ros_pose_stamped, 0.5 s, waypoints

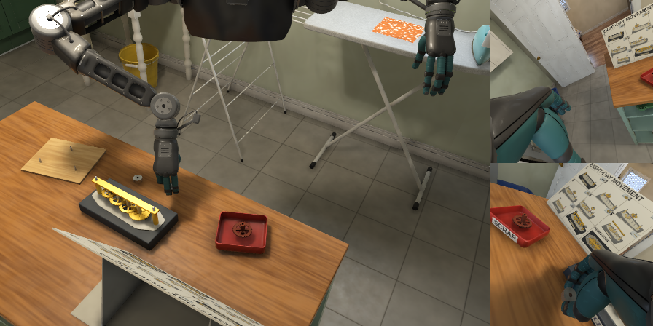R 483 -153 58, 0 0 -100, 100 5 0, 18, tips 15 31 124, 23 63 125, 6 63 125, -10 42 56. L 381 467 377, 0 0 -100, -100 0 0, 96, tips 15 12 123, 21 -106 124, 4 -106 125, -13 -107 122. Base. Camera 1291 45 906, -73 0 -68, -3 100 3
right_pose: {position: {x: 0.4834, y: -0.1529, z: 0.0577}, orientation: {x: -0.689, y: -0.725, z: 0.000, w: 0.002}}
right_gripper: {position: 0.0177}
right_thumb: {thumb_x: 0.0148, thumb_y: 0.0306, thumb_z: 0.1239}
right_index: {index_x: 0.0234, index_y: 0.0634, index_z: 0.1252}
right_middle: {middle_x: 0.0062, middle_y: 0.0632, middle_z: 0.1249}
right_ring: {ring_x: -0.0098, ring_y: 0.0420, ring_z: 0.0563}
left_pose: {position: {x: 0.3813, y: 0.4672, z: 0.3774}, orientation: {x: -0.707, y: 0.707, z: 0.000, w: 0.000}}
left_gripper: {position: 0.0960}
left_thumb: {thumb_x: 0.0150, thumb_y: 0.0120, thumb_z: 0.1231}
left_index: {index_x: 0.0211, index_y: -0.1056, index_z: 0.1242}
left_middle: {middle_x: 0.0040, middle_y: -0.1062, middle_z: 0.1253}
left_ring: {ring_x: -0.0126, ring_y: -0.1069, ring_z: 0.1215}
base: {forward: 0.0000, left: 0.0000, turn_left: 0.000}

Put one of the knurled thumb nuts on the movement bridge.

right_pose: {position: {x: 0.5073, y: -0.1596, z: 0.1180}, orientation: {x: -0.649, y: -0.761, z: -0.001, w: 0.001}}
right_gripper: {position: 0.0029}
right_thumb: {thumb_x: 0.0170, thumb_y: 0.0477, thumb_z: 0.1187}
right_index: {index_x: 0.0219, index_y: 0.0539, index_z: 0.1224}
right_middle: {middle_x: 0.0060, middle_y: 0.0548, middle_z: 0.1218}
right_ring: {ring_x: -0.0103, ring_y: 0.0424, ring_z: 0.0559}
left_pose: {position: {x: 0.3814, y: 0.4671, z: 0.3774}, orientation: {x: -0.707, y: 0.707, z: 0.000, w: 0.000}}
base: {forward: -0.0001, left: -0.0002, turn_left: 0.000}
